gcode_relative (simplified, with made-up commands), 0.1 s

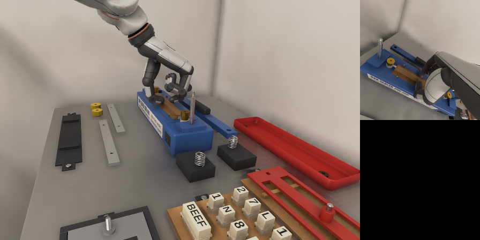R 675 46 60, 1 5 -100, 93 -36 -1, 5, tips 24 47 154, 26 82 157, 9 64 89, -14 61 80, -31 59 73. Base. Camera 270 -430 266, 64 67 -38, 73 -68 5

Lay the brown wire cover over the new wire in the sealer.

G91 G1 X0.0 Y0.0 Z0.0 A0.0 B0.0 C0.0 S0.0
M100 (thumb) -1.8 -4.7 1.7
M100 (index) -1.0 3.5 1.4
